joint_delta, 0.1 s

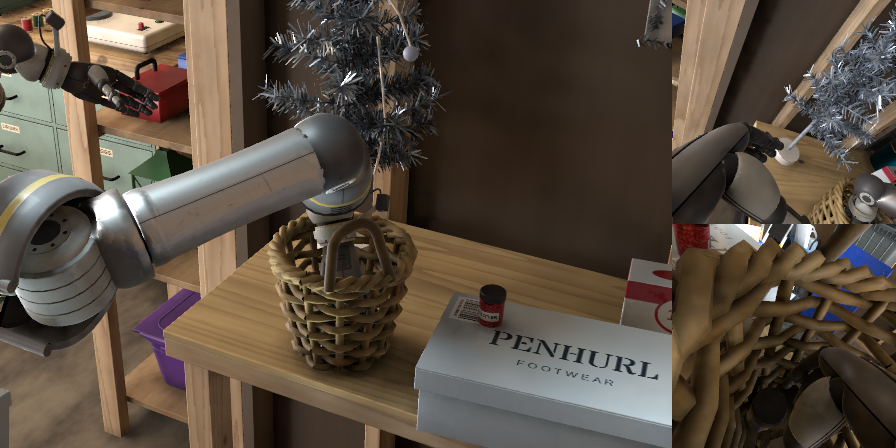R joints -67 143 39 85 104 -83 -163, 541 -342 68, 28 -16 -95, -88 -44 -18, 32, tips 13 8 104, 12 70 105, 5 36 62, -8 34 55, -18 33 50. L joints 61 42 -32 121 71 -70 101, 524 48 342, -2 -93 -38, -95 -10 29, 81, tips 13 10 103, 18 -89 104, 3 -89 105, -11 -90 102, -24 -88 86. Torso joints 298. Camera -630 -897 915, 78 40 -47, 46 -89 1

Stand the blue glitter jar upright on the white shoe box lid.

R500524453486525545489501t500500500i500499500m500500500r500500500l500500500 L500500500501500500501500
